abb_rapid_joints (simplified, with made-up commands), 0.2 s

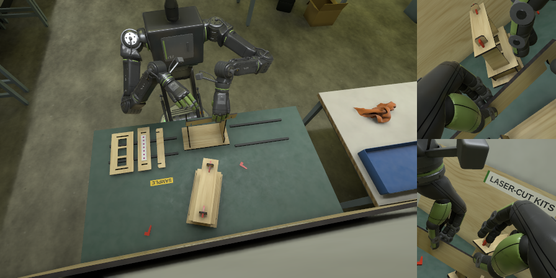R joints 51 18 -33 130 23 -85 45, 489 -16 348, 48 42 -77, 78 19 59, 21, tips 15 29 124, 24 65 126, 6 65 125, -10 40 65, -22 39 59. L joints 86 34 -66 104 64 -85 53, 524 73 281, -2 -10 -100, -97 24 -1, 0, tips 16 -39 124, 21 -55 125, 4 -52 125, -13 -49 121, -28 -50 109. Torso joints 441. Base. Camera 987 -120 1050, -42 16 -89, 28 96 4
T_ROB_R: MoveAbsJ [50.9,17.7,-32.7,130.1,22.9,-85.4,44.7], v10, fine, tool0;
T_ROB_R: g_MoveTo 21.4;
T_ROB_R: Set_thumb [15.2,28.8,124.4];
T_ROB_R: Set_index [23.6,65.3,125.7];
T_ROB_R: Set_middle [6.3,65.1,125.4];
T_ROB_R: Set_ring [-10.1,40.5,65.4];
T_ROB_R: Set_little [-21.6,39.3,59.1];
T_ROB_L: MoveAbsJ [85.7,33.9,-66.4,104.0,64.2,-84.7,53.4], v10, fine, tool0;
T_ROB_L: g_MoveTo 0.1;
T_ROB_L: Set_thumb [15.8,-38.7,124.1];
T_ROB_L: Set_index [20.6,-55.4,125.2];
T_ROB_L: Set_middle [4.1,-52.2,125.1];
T_ROB_L: Set_ring [-12.6,-49.0,121.1];
T_ROB_L: Set_little [-28.0,-50.1,109.2];
Set_torso [441.0];
Set_base [0.0,0.0,0.0];

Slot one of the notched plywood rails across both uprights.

T_ROB_R: MoveAbsJ [45.1,19.4,-26.7,130.2,26.6,-82.5,47.9], v150, fine, tool0;
T_ROB_R: g_MoveTo 22.5;
T_ROB_R: Set_thumb [15.3,27.8,124.6];
T_ROB_R: Set_index [23.6,65.7,125.8];
T_ROB_R: Set_middle [6.3,65.4,125.5];
T_ROB_R: Set_ring [-10.2,40.4,65.9];
T_ROB_R: Set_little [-21.5,39.0,59.7];
T_ROB_L: MoveAbsJ [83.7,32.3,-69.8,105.6,57.5,-82.1,51.9], v200, fine, tool0;
T_ROB_L: g_MoveTo 0.0;
T_ROB_L: Set_thumb [16.0,-62.7,113.9];
T_ROB_L: Set_index [19.9,-41.2,119.3];
T_ROB_L: Set_middle [4.6,-44.9,121.4];
T_ROB_L: Set_ring [-11.8,-46.6,119.9];
T_ROB_L: Set_little [-27.8,-50.9,109.2];
Set_base [0.1,-0.1,0.0];
